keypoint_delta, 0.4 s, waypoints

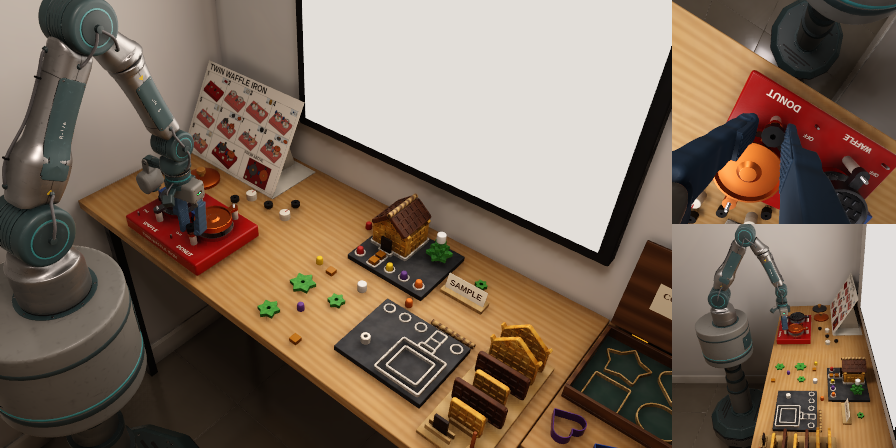R -384 1038 1263, -1 100 -1, -89 0 47, 33. Base. Camera 1139, 0 63 77, 100 0 0

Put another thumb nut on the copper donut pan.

R497497501 B500500500
